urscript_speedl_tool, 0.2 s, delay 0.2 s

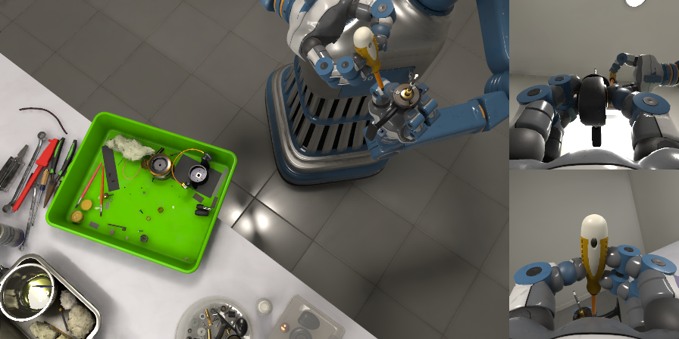R 137 420 285, 62 -18 -76, -66 41 -63, 14, tips 0 -19 107, 16 19 109, -15 16 109. L 238 574 301, -15 -98 -10, -69 3 72, 22, tips 0 23 115, 15 -22 117, -15 -23 117. Camera 901, 0 95 31, 100 0 0

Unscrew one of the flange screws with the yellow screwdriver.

speedl(in_tool([-0.025, -0.018, 0.017, 0.00, 0.00, 0.00]), a=5) # right
rq_move(254) # right
set_thumb([0.000, 0.000, 0.000]) # right
set_index([0.000, 0.000, 0.000]) # right
set_middle([0.000, 0.000, 0.000]) # right
speedl(in_tool([0.000, 0.000, 0.000, 0.01, 0.00, 0.02]), a=5) # left
rq_move(239) # left
set_thumb([0.000, 0.000, 0.000]) # left
set_index([0.000, 0.000, 0.000]) # left
set_middle([0.000, 0.000, 0.000]) # left
